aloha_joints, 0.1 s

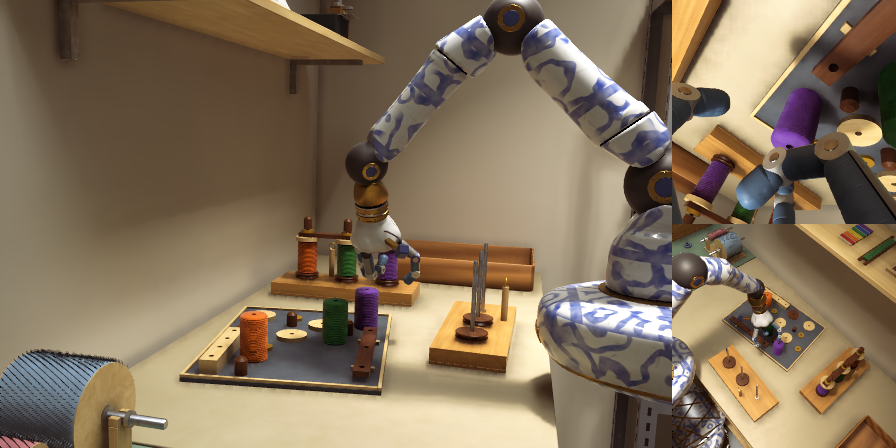R joints 7 38 5 103 -38 47 12, 514 -121 894, -5 -39 -92, 97 21 -14, 66, tips 0 -51 140, -18 -10 99, -45 26 147. Torso joints 552. Base. Camera 258 1121 1189, 27 -95 -14, -96 -27 2
[0.121, 0.667, 0.093, 1.803, -0.656, 0.821, 0.201, 0.47, 0.000, -0.051, 0.140, -0.018, -0.010, 0.099, -0.045, 0.026, 0.147, 0.552, 0.000, 0.000, 0.000]

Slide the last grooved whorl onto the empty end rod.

[0.120, 0.686, 0.129, 1.729, -0.689, 0.816, 0.085, 0.47, 0.000, -0.051, 0.140, -0.018, -0.010, 0.099, -0.045, 0.026, 0.147, 0.552, 0.000, 0.000, 0.000]
